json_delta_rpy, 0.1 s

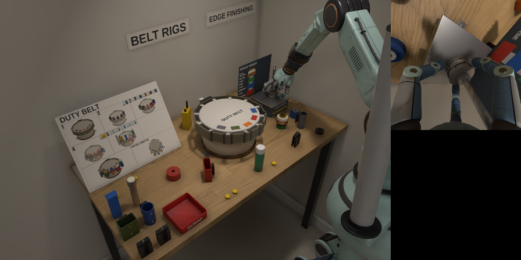R 596 -244 100, 41 2 -91, 91 4 41, 62, tips 0 -32 146, 37 21 146, -37 21 147. Camera -252 790 832, 67 -45 -59, -58 -81 -4

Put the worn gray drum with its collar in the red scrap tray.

{"arm": {"position": {"x": 0.6, "y": 0.5, "z": -0.5}, "grip": 0.38, "thumb": {"thumb_x": 0.0, "thumb_y": 1.8, "thumb_z": 0.0}, "index": {"index_x": -1.4, "index_y": -0.5, "index_z": 0.0}, "middle": {"middle_x": 2.3, "middle_y": -1.7, "middle_z": 0.0}}}
